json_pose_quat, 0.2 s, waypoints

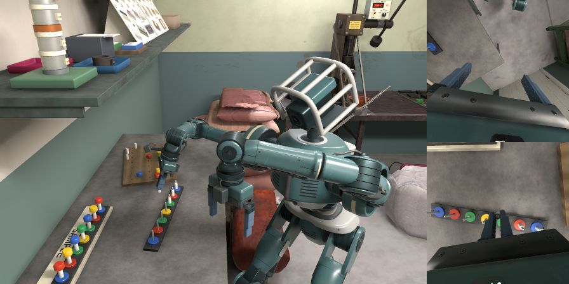R 398 -408 105, 29 -19 -94, -52 -86 1, 11. L 492 43 232, 0 0 -100, 0 100 0, 110. Base. Camera 1004 509 752, -64 -66 -40, -72 70 0
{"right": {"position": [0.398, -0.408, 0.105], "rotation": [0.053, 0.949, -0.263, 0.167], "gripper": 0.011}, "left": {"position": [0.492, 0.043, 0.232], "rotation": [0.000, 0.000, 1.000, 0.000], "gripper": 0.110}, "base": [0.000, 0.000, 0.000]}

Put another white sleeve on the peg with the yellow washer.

{"right": {"position": [0.408, -0.366, 0.107], "rotation": [0.052, 0.949, -0.263, 0.167], "gripper": 0.008}}
